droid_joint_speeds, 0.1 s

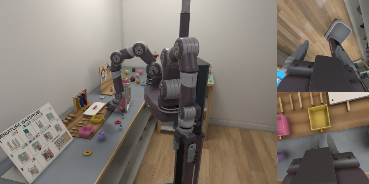R joints 19 37 63 88 5 -38 1, 394 -316 65, 46 -21 -86, -41 -91 1, 30. L joints 95 -4 56 124 1 4 -76, 44 375 201, 0 -1 -100, 33 -94 1, 94. Torso joints 840. Base. Camera 388 1180 867, -15 -91 -38, -99 16 -1

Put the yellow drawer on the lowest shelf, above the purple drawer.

[0.01, 0.26, -0.09, -0.26, -0.01, 0.13, 0.04, 0.68, 0.00, 0.00, 0.00, 0.00, 0.00, 0.00, 0.00, 0.00, 0.000, 0.000, 0.000, 0.00]
